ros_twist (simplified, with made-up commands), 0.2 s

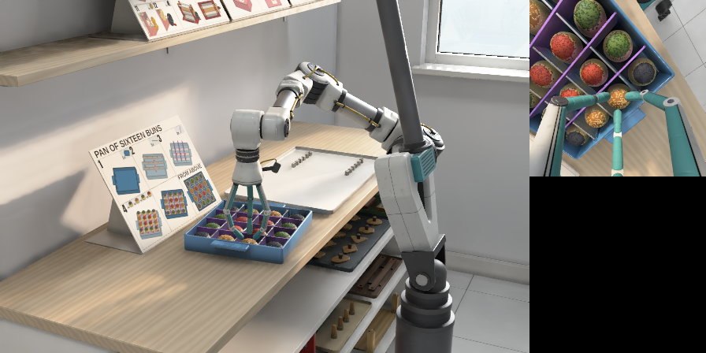R 408 298 57, 0 0 -100, -38 93 0, 29, tips 0 -21 200, 18 11 200, -18 10 200. Base. Camera -423 1849 821, 43 -84 -33, -89 -45 0

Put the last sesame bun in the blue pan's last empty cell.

twist: {linear: {x: 0.006, y: -0.046, z: 0.133}, angular: {x: 0.00, y: 0.00, z: 0.00}}
gripper: {position: 0.058}
thumb: {thumb_x: 0.000, thumb_y: -0.056, thumb_z: 0.000}
index: {index_x: 0.048, index_y: 0.031, index_z: 0.000}
middle: {middle_x: -0.048, middle_y: 0.028, middle_z: 0.000}
cmd_vel: {linear: {x: 0.000, y: 0.000}, angular: {z: 0.00}}
